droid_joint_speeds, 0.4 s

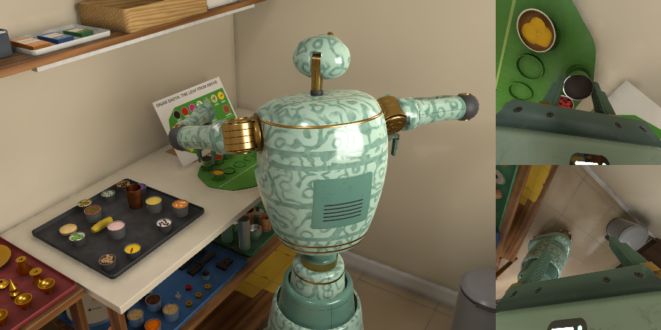R joints 36 87 -44 128 107 -95 69, 339 -389 92, 0 0 -100, 0 -100 0, 110. L joints 76 33 -73 66 104 -105 30, 592 269 46, -1 1 -100, 55 84 0, 49. Torso joints 303. Base. Camera -1211 535 994, 85 -21 -47, -25 -97 -3

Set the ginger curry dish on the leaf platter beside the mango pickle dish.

[0.00, 0.00, 0.00, 0.00, 0.00, 0.00, 0.00, 0.00, -0.06, -0.04, 0.00, -0.08, -0.07, 0.09, -0.10, 0.43, 0.000, 0.000, 0.000, 0.000]
